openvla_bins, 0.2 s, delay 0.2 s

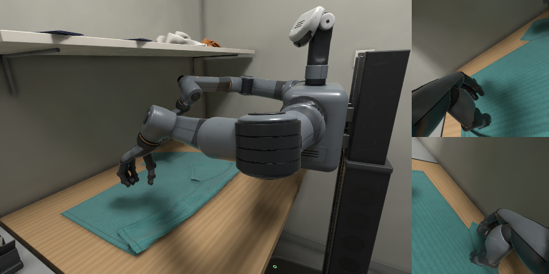R -155 -1 1010, 4 95 30, -97 -4 25, 42, tips 17 17 124, 26 76 124, 6 76 124, -15 76 121. L -201 134 719, 9 95 29, 94 2 -35, 41, tips 17 -18 123, 26 -75 125, 6 -76 124, -15 -76 121. Base. Camera 1251, -3 -95 -31

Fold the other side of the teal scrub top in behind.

128 128 128 128 128 128 112 128 128 128 128 128 128 128 128 128 128 128 128 128 128 128 128 128 128 110 128 128 128 128 128 128 128 128 128 128 128 128 128 128 138
